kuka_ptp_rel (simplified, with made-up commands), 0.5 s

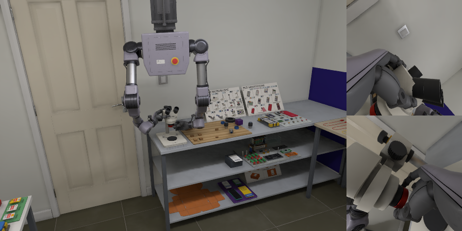R joints -13 1 68 91 -83 -29, 182 -12 909, -51 86 0, 85 50 -13, 32, tips 14 14 125, 23 78 126, 5 45 63, -12 43 56, -28 40 51. L joints -41 0 89 138 -63 -63, 170 22 1019, 26 -96 11, -94 -28 -18, 74, tips 15 -5 125, 25 -97 126, 5 -91 126, -12 -43 56, -28 -40 51. Torso joints 762. Base. Camera -1672 -3 1639, 94 -1 -33, -3 -100 -5

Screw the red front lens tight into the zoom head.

R: PTP_REL {A1 -17.43, A2 -4.78, A3 -2.31, A4 48.98, A5 24.00, A6 -36.36}
R: GRIP(36.0)
R: SET_thumb({thumb_x 0.0, thumb_y -2.1, thumb_z 0.0})
R: SET_index({index_x 0.0, index_y 1.9, index_z 0.0})
R: SET_middle({middle_x 0.0, middle_y -2.0, middle_z 7.4})
R: SET_ring({ring_x -0.1, ring_y -3.2, ring_z 7.4})
R: SET_little({little_x 0.7, little_y -1.8, little_z 5.7})
L: PTP_REL {A1 0.05, A2 -0.05, A3 -0.01, A4 -0.05, A5 0.01, A6 0.03}
L: GRIP(59.3)
